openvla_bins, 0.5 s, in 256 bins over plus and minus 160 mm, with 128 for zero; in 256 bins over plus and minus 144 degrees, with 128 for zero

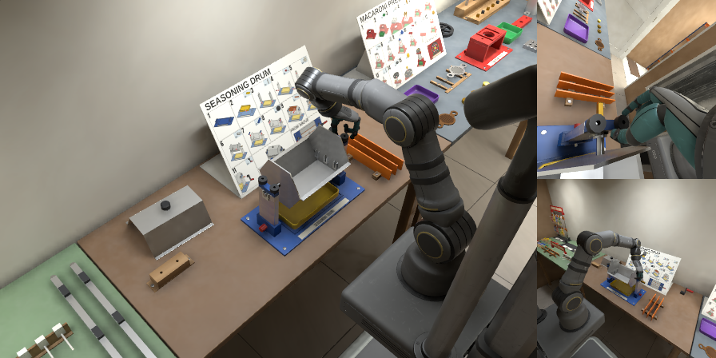R 209 -118 1398, 0 70 72, 100 -5 5, 18, tips 13 18 104, 14 60 105, 6 37 57. Base. Camera 1116, -1 -69 -72

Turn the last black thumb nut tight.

128 128 128 127 92 90 57 128 128 128 128 128 128 128 127 130 128 128 128
